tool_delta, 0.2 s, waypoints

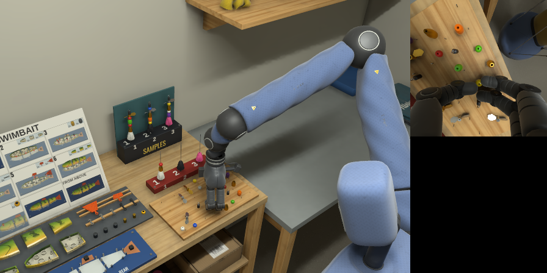R 74 1031 1043, 0 100 0, 15 0 -99, 0, tips 0 -13 158, 15 13 159, -15 7 158. Base. Camera 1937, 3 59 81, 100 -5 0

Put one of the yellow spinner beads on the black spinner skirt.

R491483469500500500499t500503498i500496498m500501500 B499501500
